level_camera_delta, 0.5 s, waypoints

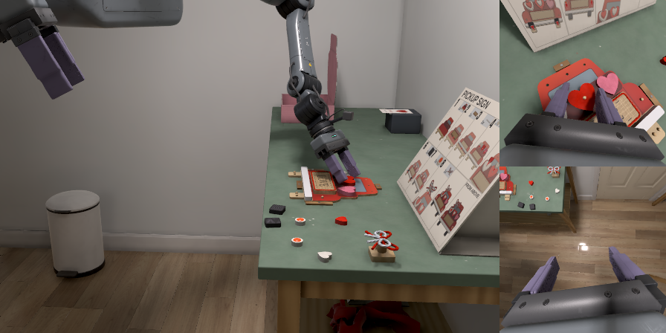R -248 95 687, 43 90 6, 16 -1 -99, 94. L 263 423 1279, 46 76 -46, -71 0 -71, 49. Camera 456, 0 30 95, 100 0 0

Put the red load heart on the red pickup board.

R500500500 L501494500500500500489
